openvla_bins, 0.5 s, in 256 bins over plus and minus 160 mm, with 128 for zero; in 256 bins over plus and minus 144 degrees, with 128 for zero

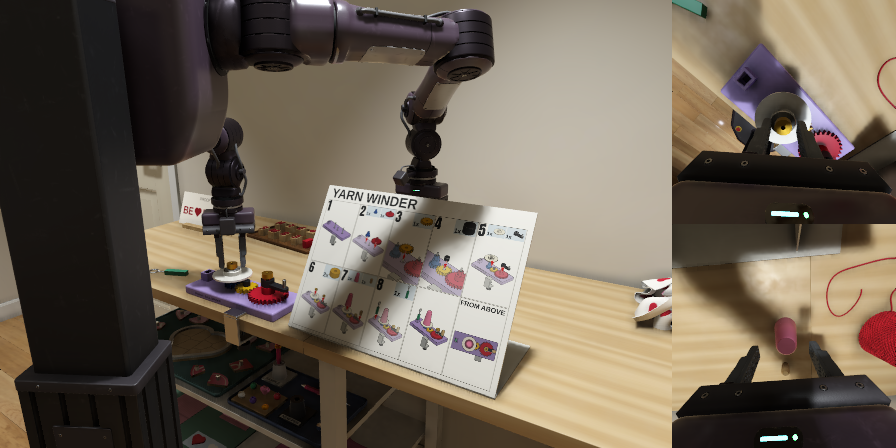R 194 22 1158, 1 96 28, -82 -15 56, 71. L -235 86 1134, 2 96 29, 99 -5 10, 36. Base. Camera 482, -2 -96 -28

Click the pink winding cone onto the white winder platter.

128 134 132 128 128 128 136 127 119 126 128 127 128 88 128 128 128
